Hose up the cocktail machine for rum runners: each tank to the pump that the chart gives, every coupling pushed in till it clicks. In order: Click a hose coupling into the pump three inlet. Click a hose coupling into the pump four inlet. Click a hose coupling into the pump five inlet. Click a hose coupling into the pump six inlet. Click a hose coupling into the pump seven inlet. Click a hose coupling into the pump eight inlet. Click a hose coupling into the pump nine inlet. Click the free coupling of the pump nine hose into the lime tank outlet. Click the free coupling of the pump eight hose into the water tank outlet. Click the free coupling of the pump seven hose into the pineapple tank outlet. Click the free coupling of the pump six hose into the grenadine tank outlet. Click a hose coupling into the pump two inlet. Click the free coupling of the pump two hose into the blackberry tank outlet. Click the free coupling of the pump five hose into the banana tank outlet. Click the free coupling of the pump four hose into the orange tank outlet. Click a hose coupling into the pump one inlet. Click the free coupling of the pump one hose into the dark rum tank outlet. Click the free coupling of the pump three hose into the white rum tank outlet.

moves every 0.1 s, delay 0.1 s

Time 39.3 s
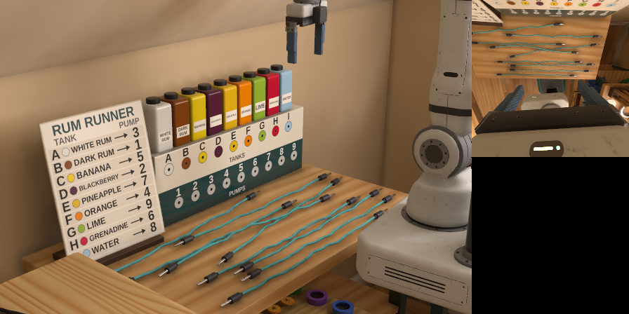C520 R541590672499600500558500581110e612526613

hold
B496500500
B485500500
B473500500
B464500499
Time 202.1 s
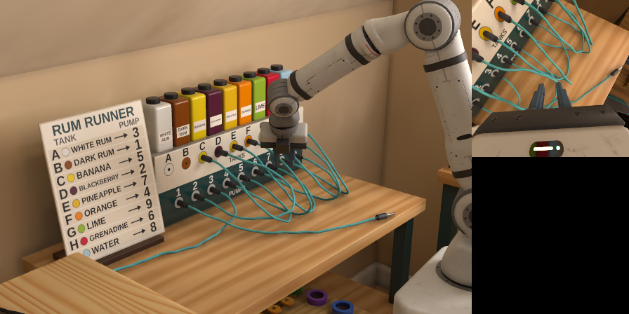C520 R533660677508587549599500484023e600561614

R569516503500530499500
R568516503500531499500
R568517503500530499500
R567517503500529499500
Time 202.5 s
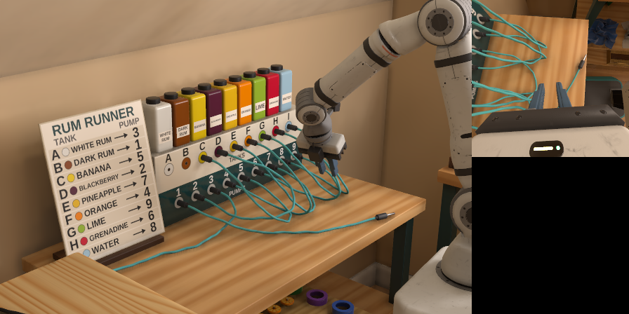C520 R561666678528587541583500444023e607559615

R563520502500528500500
R553524501500524500500
R537529500500516499500
R522529500500509499500
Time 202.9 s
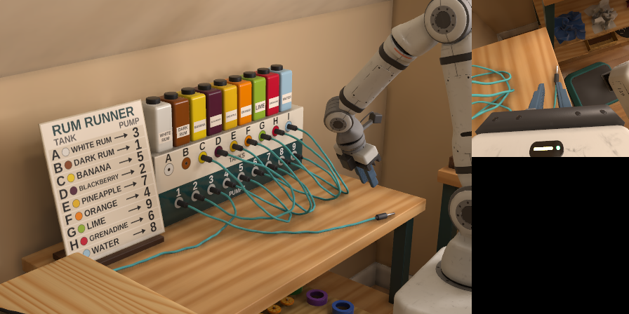C520 R587675680541587528555500417023e611559618

R510524500500505499500
R503516500
R500508499
R500502500
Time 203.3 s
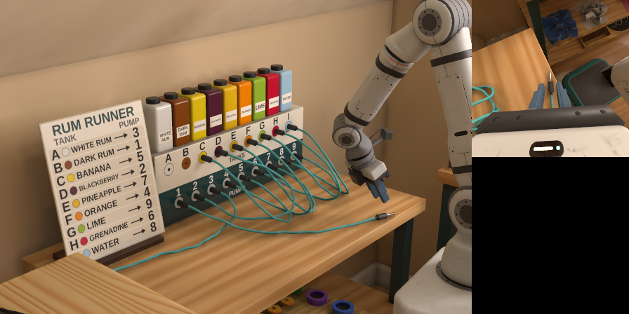C520 R593685680545586524547500412023e606561625

hold
hold
hold
R501508500
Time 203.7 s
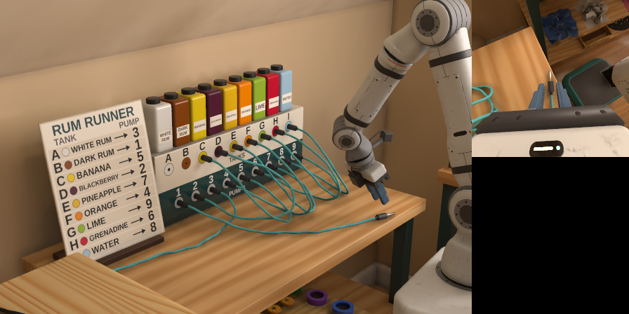C520 R593685680544586524547500412023e606561625

R502516501500501501500
R502521502
R502522501
R501519500
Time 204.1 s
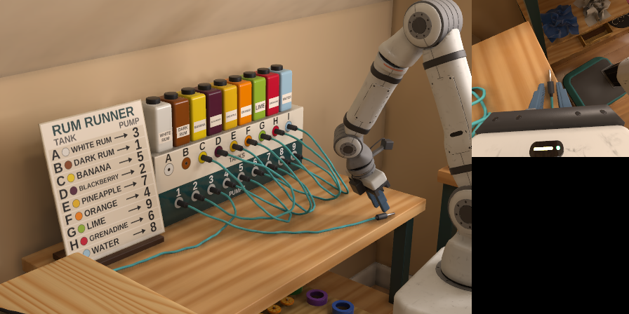C520 R594692680544587523546500411023e603563629

R500514500
R500507500
hold
hold
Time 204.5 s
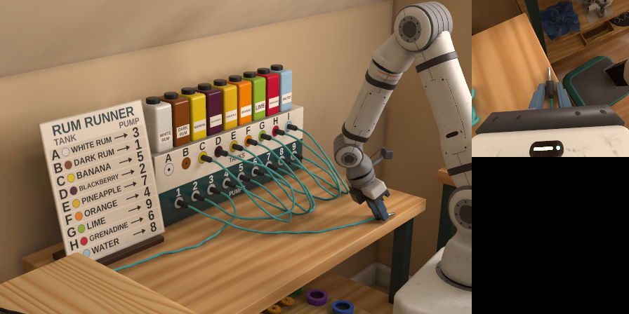C520 R594697681544587523547500411023e599566633

hold
R500500500500500500477
hold
hold
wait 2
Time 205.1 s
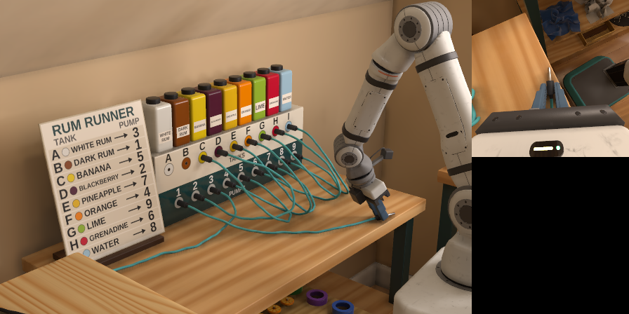C520 R594697680544587523547500411015e599566633

hold
R500493500
R500482500500499500500
R499469501500495500500
